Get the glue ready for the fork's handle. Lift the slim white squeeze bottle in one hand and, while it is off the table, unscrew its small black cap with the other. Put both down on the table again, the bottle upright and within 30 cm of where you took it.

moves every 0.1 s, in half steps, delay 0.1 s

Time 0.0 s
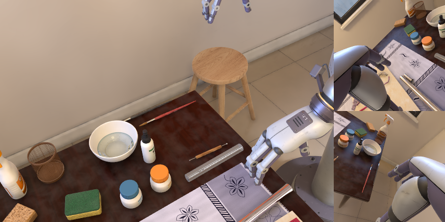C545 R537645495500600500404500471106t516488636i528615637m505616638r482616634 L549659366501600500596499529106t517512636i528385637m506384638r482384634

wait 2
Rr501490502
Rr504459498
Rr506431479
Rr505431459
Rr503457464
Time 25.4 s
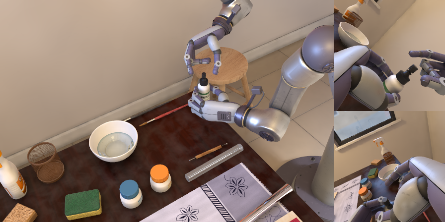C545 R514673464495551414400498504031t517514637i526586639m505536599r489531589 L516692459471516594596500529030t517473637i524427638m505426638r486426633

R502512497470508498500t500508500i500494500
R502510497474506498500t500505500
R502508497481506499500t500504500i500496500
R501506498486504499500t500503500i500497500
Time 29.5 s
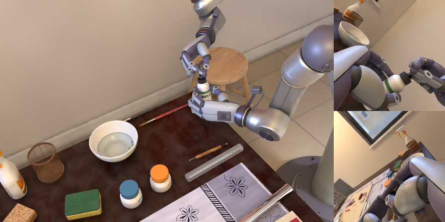C545 R515676463531524408405502468000t513549632i523552634m506535586r489528571 L516692459471517594596500529030t518473637i524426638m506427637r486427633

R497506500500490500500t510538476i497462470 Lt500468489i499520493m500508497r499503500
hold
Ri497462469
Rt511537477m500499498
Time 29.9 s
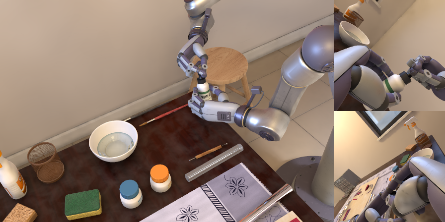C545 R514676463542524412409502458000t512550632i522547633m505536585r489528571 L515692459471517594596499529030t519473637i525426638m505427637r486428633

Rt509526486i498478482m500498500r500500503 Lt499469489i499521493r500504499
Rt505501499i500504499m500499507r500501510
Rt503479505i502528506m500500512r500503512
Rt503475506i503533507m500500512r500503512
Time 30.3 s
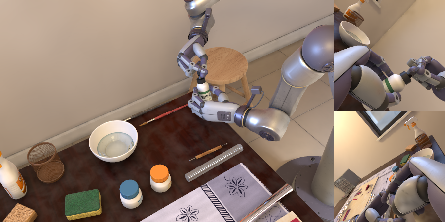C545 R515676463541524412409502458000t512552631i522544631m505536585r489528574 L515692459471517594596499529030t519472637i525425638m505427637r486428633

Ri503535507m500500511r500502509
Rt502483503i502524504
Ri501504501m500501504r500500503
Ri500496500
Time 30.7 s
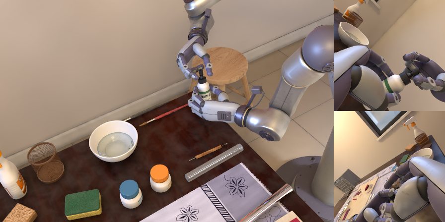C545 R514677463541524412409502458013t515528637i525580638m506536596r489531587 L516692459471516594596500529030t517473637i524426638m505427637r486427634

Rt501499500
hold
Ri500499500
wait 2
R498500506
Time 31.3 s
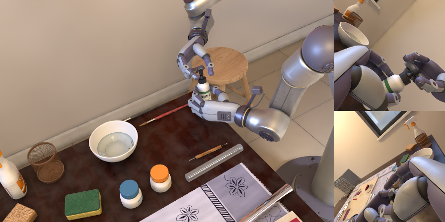C545 R514677463542524412409502458014t516526636i525576638m506537599r489531588 L516692459471516594596500529030t517473637i524426638m506427637r486427634

R494500515i500498500
R492502521
R490502520t500506499i499492498m500499498r500499498
R493500512t500503501i500498500m500499500r500500501
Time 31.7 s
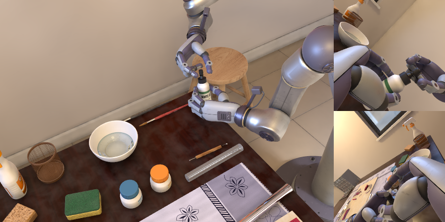C545 R513677466542524412409502458013t516526636i525574638m506537599r489531588 L516692459471516594596500529030t517473637i524426638m506427637r486427634

R499500504t500504500i499495499m500500499r500500499
Rt500498501i500502501m500500501r500500501
Rt500504500i500497500
Rt500504500i500497500r500500501 Lt500469490i499520494m500507498r500506498
Rt500505500i500496500
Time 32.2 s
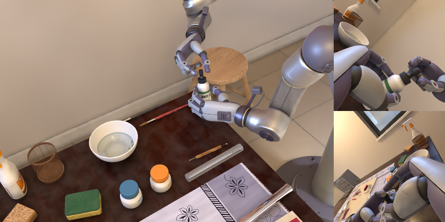C545 R513677467542524412409502458007t517530637i524571638m505536599r489530588 L516692459471516594596500529030t517473637i524426638m505427637r486427634

Rt500505500i500496500
Rt500504500i500497500
Rt500505500i500496500
Rt500505500i500496500
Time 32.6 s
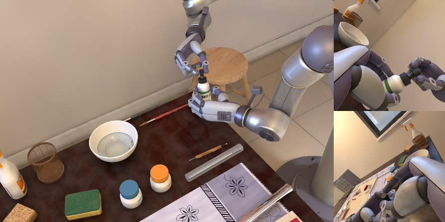C545 R513677467542524412409502458000t517536637i524566638m505536599r489530588 L516692459471516594596500529030t516473637i524427638m505426637r486427634

Rt500505500
Rt500503499i500499500
Rt500510497i499492497m500499497r500500497
Rt501517494i499485494m500498495r500498495
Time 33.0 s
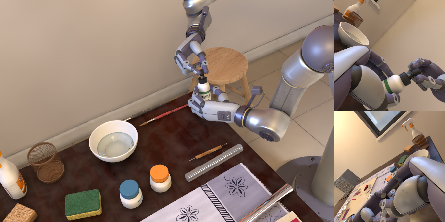C545 R513677467542524412409502458000t517537637i523563638m506536599r489530588 L516692459471516594596500529030t516473637i524427638m505426637r486427634

Rt501521493i498482492m500498495
Rm500498495r500499495
Ri499482492m500498495r500499495
R498498499t502520493m500498495r500499495
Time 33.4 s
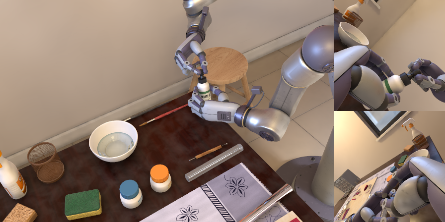C545 R513677467542524412409503458000t517539637i523561637m506536596r489529582 L515692459471516594596500529030t516473637i524427638m506426637r486427634

R499498494m500498495r500499495
R501498491m500498495r500499495
R503498490m500498495r500499495
R502498487m500498495r500500495
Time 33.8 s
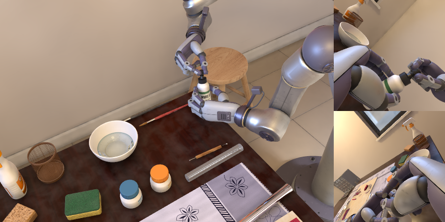C545 R513677466542524412409503458000t517539637i523561637m505535593r489528576 L515692459471516594596500529030t516473637i524427638m506426637r486427634

R502500487
R503500490i499483493m500498495r500501497
Lt502468489r500507497
Rm500499495
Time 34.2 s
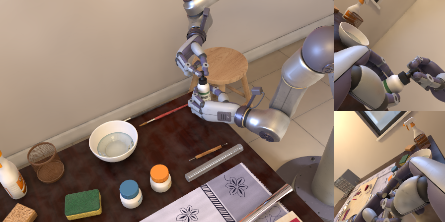C545 R513676464542524412409503458000t517539637i523561637m506534589r489528571 L515692459471515594596500529030t516473637i524427638m506426637r486426634

Rm500499495r500500499
R500500497
Rm500499495 Li499519494r500506498
R500500503
R501502506t501512496i499490496m500499498
Rt500502499i500498499m500500502
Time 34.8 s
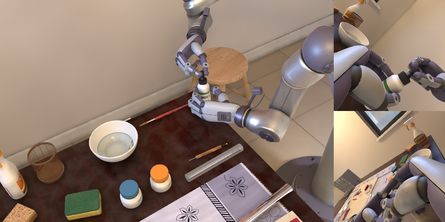C545 R513676465542524412409503458000t517539637i523561638m506533583r489528571 L516692459471515595596500529030t516473637i524427638m505426637r486426634

R500500500t500499500i500501500
R500500500t500499500i500501500
Rt500498500i500502500
Rt500498500i500502500
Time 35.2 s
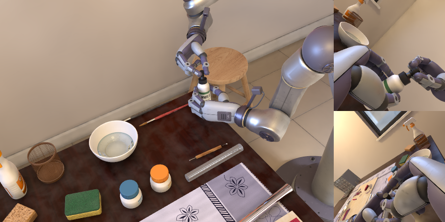C545 R513676465542524412409502458000t517537637i523563638m506532585r489528571 L516692459471516595596500529030t517473637i524427638m505426637r486426633

Rt500493500i501507500m500501504r500500505
Rt500495500m500502509r500501510
Rm500503510r500501510
Ri500502500m500503508r500502510
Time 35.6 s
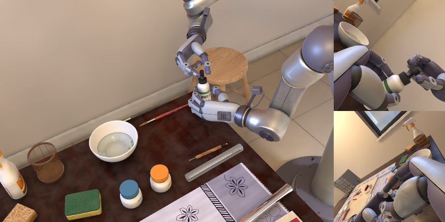C545 R513676465542524412409502458003t517531637i524569638m506534591r489528577 L516692459471516594596500529030t516473637i524427638m506426637r486426633

R499502502497502498500i500501500m500502505r500502508
R501504506484504495500m500501503r500501506
R501506508475504494500r500501504
R499506504470504493500
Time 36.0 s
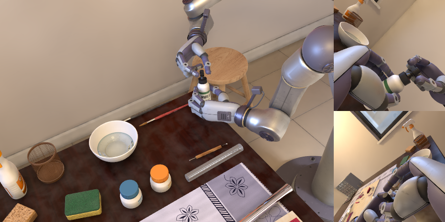C545 R513677466540516410409501459006t517531637i524570638m506536598r489530587 L516692459471516594596500529030t516473637i524427638m506426637r486426633

R499506502475504494500m500500501
hold
hold
hold
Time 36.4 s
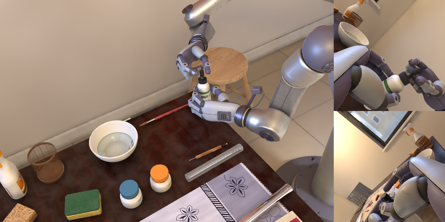C545 R513677466539502408408499461006t517531637i524570638m506536599r489531588 L516692459471516594596500529030t516473637i524427638m505426637r486426633

R500500503
Rt500503500i500499500
R499500502t500505500i500496500
Rt500505500
Rt500505500i500496500
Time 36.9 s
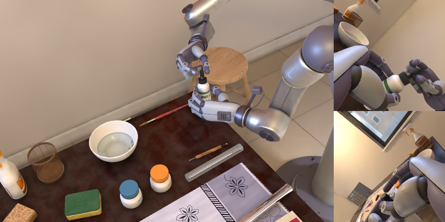C545 R513677466539503408408499461001t517534637i524568638m505536599r489531588 L516692459471516594596500529030t516473637i524427638m505426637r486426633

Rt500505500i500496500
Rt500505500i500496500
Rt500505499i500496500
Rt500510497i499492497m500500499
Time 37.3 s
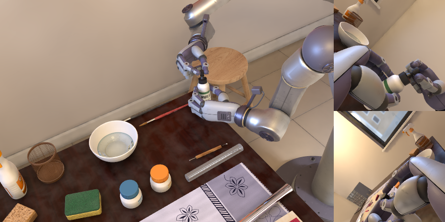C545 R513677466539503408408499461000t517537638i524564638m506537599r489531588 L516692459471516594596500529030t516473637i524427638m505426637r486426633

Rt503530487i498473486m500498495r500499496 Lt503468489i499519493m500507498r499506498
Rt506545475i497458472r500498495
Rt507549469i496455466m500498495
Rt507548470m500498495r500499495
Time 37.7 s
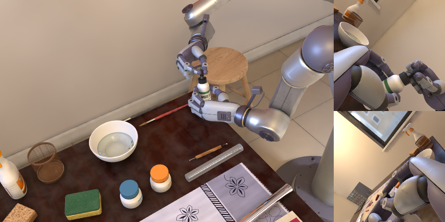C545 R513677466539503408408499461000t517541636i523562637m505536597r489529584 L515692459471516594596500529030t517473637i524426638m506426637r486426633

Ri496455466m500498495r500499495 Lr499505498
Rm500498495r500499495
R499502502t508538475i497467474m500498495r500499495 Lt502471490i499523493r500501500
Rt509538475m500498495r500499495
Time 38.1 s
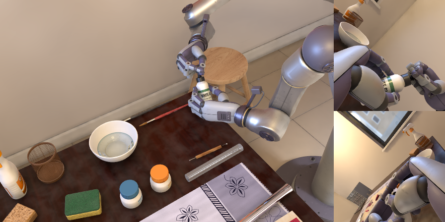C545 R513677466539503408408499461000t514550632i522551633m506537593r489528578 L515692459471516594596500529029t517471636i525424638m505427637r486430632

Rt503491504i501509505m500500505r500503510
Rt503491504r500503512
Ri500505504
R500500500t500493502i501508502m500500502 L500500500500500500500
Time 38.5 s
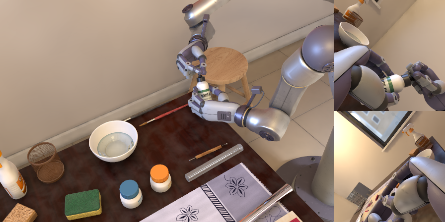C545 R513677466539503408408499461000t518543636i523558637m506536596r489530586 L516692459471516594596500529029t515471636i525425638m506426638r486429633

Rt498489501i501512501m500500502
Rt498486500i501515500
hold
Lt505471490r500503499
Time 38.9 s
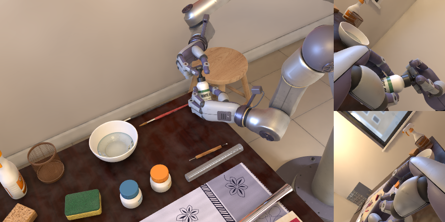C545 R513677466539503408408499461005t517532637i524571638m506536598r489531588 L515692459471516594596500529029t515471636i525425638m505426638r486428633

Rt500498500
hold
hold
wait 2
R504494495502500501500 Lt506471490
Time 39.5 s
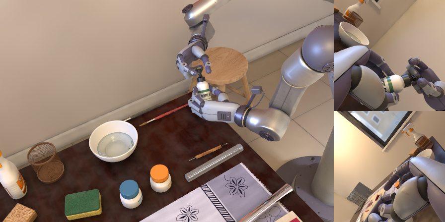C545 R513677466539503408408499461010t516528637i525574638m505536598r489531588 L515692459471516594596500529029t515471636i525425638m506426638r486428633

R507490490504502501500
R506488485509504501500
R507488480510504503500
R508488476512504504500
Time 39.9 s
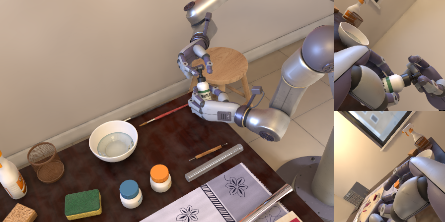C545 R514675464537507407407500463010t516528637i525574638m505536598r489531588 L516692459471516594596500529029t516471636i525425638m505426638r486428633

R508490476514504505500m500501502
R508492476514504505500
R508496476514504505500 Lt505471490i499520493r500506498
R507498480512504504500
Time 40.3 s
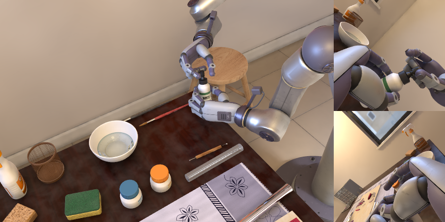C545 R515674459534517407406500466011t516528637i525574638m506537599r489531588 L516692459471516594596500529025t517470636i524428638m506428637r486427633

R505500486508504503500 Lt504470490i499521493m500507498
R501500491506502502500 Lt500484494i499511497m500507498r500501500
R502500494506502502500m500499499 Lt500488495m500506498r500500501
R499500502508502503500 Lt497515506i501492503m500496503r500497502
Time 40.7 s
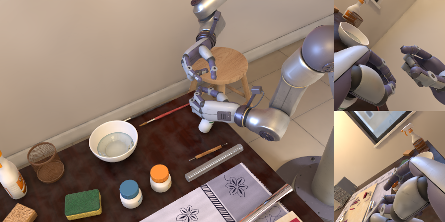C545 R516674456531524408405500468011t516528637i525574638m506537599r489531588 L515692459471516594596500529000t519449631i523439635m505436635r487432632

R497500508 Lt498511506i500497503m500498504r500501502
Lt498508505i500498502m500499503r500502501
Lt500500502i500502501m500503501r500504500
Lt500496501i500505500m500505500r500505500
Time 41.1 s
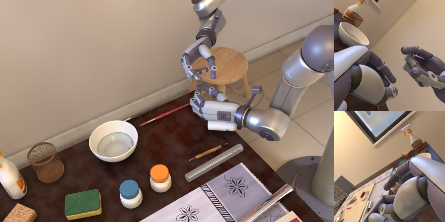C545 R516674457530526408405500469010t516528637i525574638m505536598r489531588 L515692459471516594596500529007t516459636i524436638m506435638r487433634

Lt500496500i500505500m500505500r500505500
Lt500495500i500505500m500505500r500504500
Li500504500r500505500
Lt501486495i499508497m500504498r500505500
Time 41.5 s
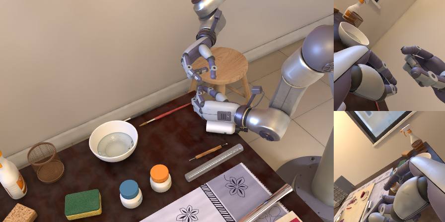C545 R516674457530526408405500469010t516528637i525574638m506536598r489531588 L515692459471516594596500529000t517455637i523441638m506441638r487438634

Lt503476490i499514494m500507497
R497496508504500501500 L500498497498504503500t502482492i499510495m500504497r500501500
R494490518508500503500 L503496492495510506500t502493497i500506498m500502499
R495484524515500506500 L505494486490516510500t500509500i501495500m500493500r499493500
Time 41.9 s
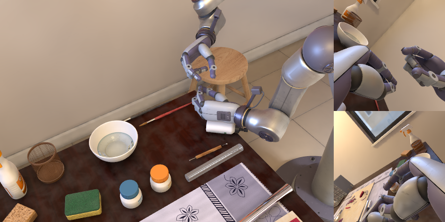C545 R515674458530528409405500469010t516528637i525574638m506536598r489531588 L516692459473517595596502527000t516451636i523442638m506443637r488442634

R496484526527500507500 L507494483485522514500t500511501i501493501m500493501r500495500
R496480526533500509500 L511496481483524517500t500511501i501493500m500493501r499493500
R495480524533500512500 L514496481481524519500t500506501m500498501r500498500
R496480522535500513500 L513496482480526520500t500506500i501495500m500495500r499494500
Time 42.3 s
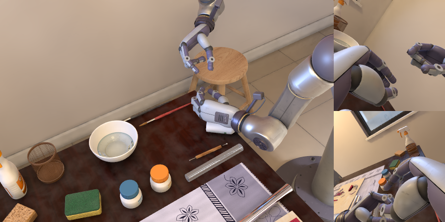C545 R514671465528548417405500469010t516528637i525574638m506536598r489531588 L518691455487526596598515510009t516462636i524435638m506436638r487436634

R496484522535500510500 L513498485479524519500t500503500m500497500r500497500
R497482520535500510500 L513498485479524519500t501505500i500495500m500493500r499494500
R497484520536500512500 L515500486479524519500t501502500i500498500m500497500r500497500
R497486520536500512500 L514502488479522519500t500506501i500496500m500494500r499494500
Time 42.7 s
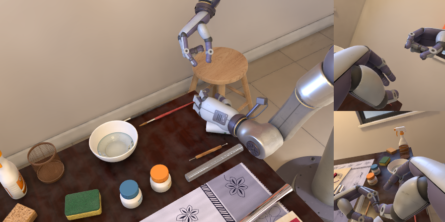C545 R513668470523570432405500469010t516528637i525574638m506536598r489531588 L522691452500540592595529488019t516466637i524430638m505431638r487431634

R499484519536500512500 L513502489477522521500t500502500i500498500m500498500r500498500
R499482519536500512500 L513502489477522521500t500506500i501495500m500494500r499494500
R497484520533500512500 L514502491479522519500t500501500i500498500m500498500r500498500
R498484523535500513500 L516504492477524518500t500505500i500495500m500495500r500495500
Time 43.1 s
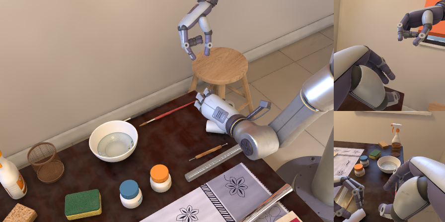C545 R512665475516587453405500469010t516528637i525574638m505536598r489531588 L525692449507556583586539466028t516471637i524426638m506426638r486425634

R498486523536500512500 L513504492477522518500t500501500i500499500m500499500r500499500
R498484523536500512500 L513506492479522519500t500506500i501495500m500495500r500495500
R498482526535500510500 L512506494479522519500t500510500i501491500m500491500r499491500
R499482529533500512500 L514506495477524518500t500514500i501486500m500486500r499486500
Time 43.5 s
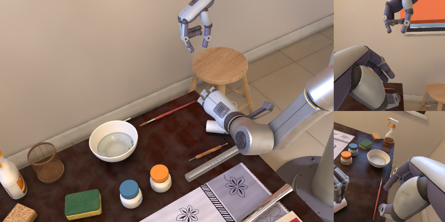C545 R512662482508597477405500469010t516528637i525574638m506536598r489531588 L529694447512570570572543445036t516475637i525422638m505422638r486421634

R496482532529502511500 L512506497477524518500
R497484528524500508500 L512508497477522518500
R498486523518500506500 L512508497477524518500
R499490514510500503500 L510510497477524518500
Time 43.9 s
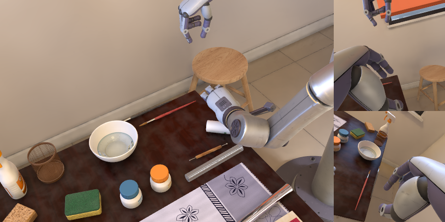C545 R511658489501600497405500469010t516528637i525574638m505536598r489531588 L532696446512583554554540426061t516487637i526410638m506409638r485409634

L511510498480524517500
L511510498480524517500
L510512500478526516500
L508512499478526516500
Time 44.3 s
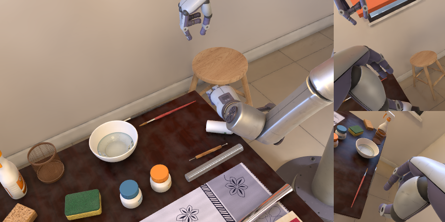C545 R511657490500600500405500469010t516528637i525574638m505536598r489531588 L534699444509592537534533412061t516487637i526410638m505409638r485409634

L508512499480526517500
L509514501480526517500
L507514500480526517500
L506514499481526516500
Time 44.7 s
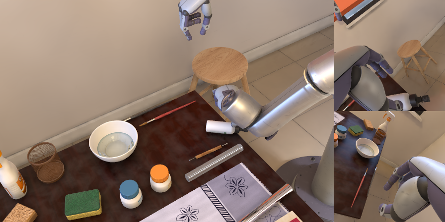C545 R511657490500600500405500469010t516528637i525574638m506536598r489531588 L535702444502598521512521403061t516487637i526410638m506409638r485409634

L504516501481528516500
L505516504481526516500
L506514502482524514500
L504512501487520511500
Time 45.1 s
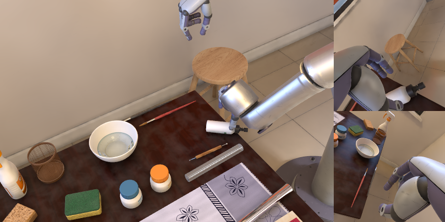C545 R511657490500600500405500469010t516528637i525574638m505536598r489531588 L536706443492599507490506401061t516487637i526410638m506409638r485409634

L502508501492514507500
L499504502495508504500
L500502500
hold
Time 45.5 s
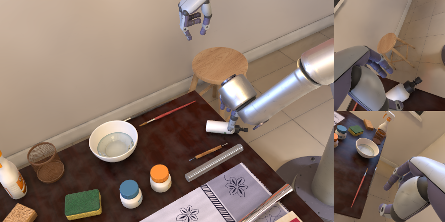C545 R511657490500600500405500469010t516528637i525574638m505536598r489531588 L536707443488599502480500402061t516487637i526410638m506409638r485409634

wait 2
Rt509504501i501508501m500502503
Rt536521495i502526500m500515523r500505510
Rt554542480i506563485m500568543r498537541
Rt547560462i508571471m500612523r492594541
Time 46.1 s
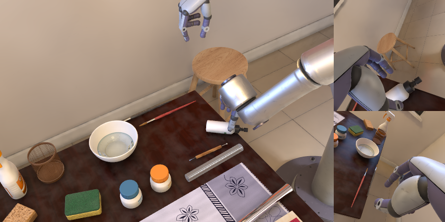C545 R511657490500600500405500469012t539538636i526591639m505544612r489533594 L536707443488599502481500402061t516487637i526410638m505409638r485409634

Rt515565451i506555469m500609495r490611515
Rt489550461r491593480
Rt492523480i501509490m500524483
Rt494508494i500499501m500505495
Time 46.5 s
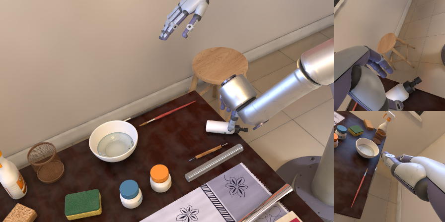C545 R511657490500600500405500469033t568609585i533657608m505660621r479650617 L536707443488599502481500402061t516487637i526410638m506409638r485409634

Rt501500500i498481514m500491506r500499501
Rt502497503i495459520m500468516r502478515
Rt501496504i495451515m500452515r504455520
Rt502496504i496459505m500455508r505447513
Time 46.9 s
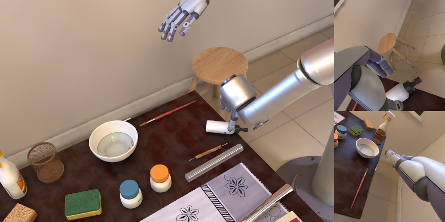C545 R511657490500600500405500469010t568610585i530629625m506643631r479645620 L536707443488599502481500402061t516487637i526410638m505409638r485409634

Rt502497502m500473501r503463504
Rt503497501m500486498
Rr501493498
Ri500495499m500492498r501492499 Lt500499500i500501500m500501500r500501500
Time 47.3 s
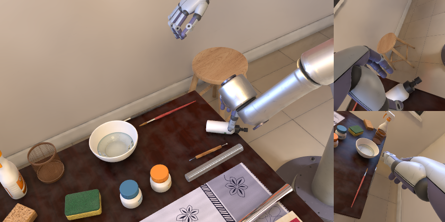C545 R511657490500600500405500469000t570606587i527598626m505605634r484600628 L536707443488599502481500402061t516487637i526410638m506409638r485409634

Ri498476494m500472493r502473493 L494506501i500502500m500502500r500502500
Ri499485497m500482497r502483497 L490512500
Ri500495499m500494499r500494499 L489522502
Rt498501500i500495498m500494498r500495498 L487532501
